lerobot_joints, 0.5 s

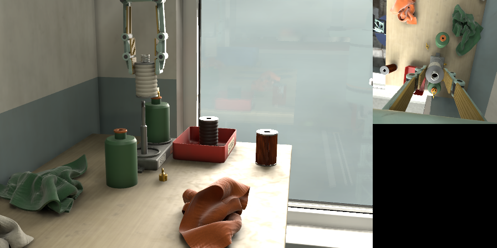R joints -70 42 95 1 44 70, 307 765 274, -2 -2 -100, 1 100 -2, 57. Torso joints 269. Base. Camera -934 375 436, 95 22 -24, 22 -98 0
{"j1.pos": -69.9, "j2.pos": 42.1, "j3.pos": 95.3, "j4.pos": 0.8, "j5.pos": 43.9, "j6.pos": 69.9, "grip.pos": 32, "t1.pos": 269.3, "forward.pos": 0.0, "left.pos": 0.0, "turn_left.pos": 0.0}

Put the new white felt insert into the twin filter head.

{"j1.pos": -69.9, "j2.pos": 42.6, "j3.pos": 94.5, "j4.pos": 0.6, "j5.pos": 43.1, "j6.pos": 70.0, "grip.pos": 30, "t1.pos": 269.4, "forward.pos": -0.2, "left.pos": 0.1, "turn_left.pos": 0.0}
